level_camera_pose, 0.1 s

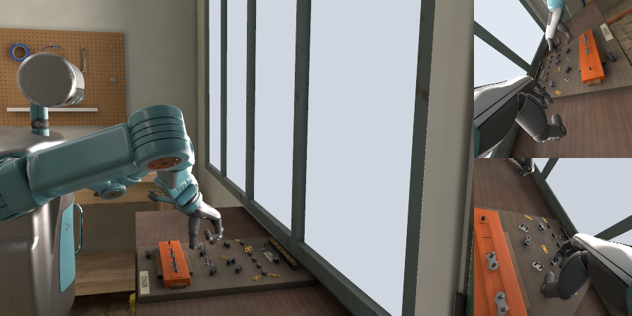R -75 375 1040, 4 100 0, 70 -2 71, 15, tips 17 26 107, 17 68 108, 6 43 74. L -159 342 1307, 0 100 0, -75 0 66, 15, tips 17 -25 106, 17 -68 108, 6 -43 74. Base. Camera 445, 0 13 99, 100 -1 0
R481594510504600500570498571015t500500500i500500500m500500500 L460586577500600500425500566015t500500500i500500500m500500500 B500500500

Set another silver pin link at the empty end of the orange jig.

R484598513502600502563497577014 L460586577500600500425500566016m500500501
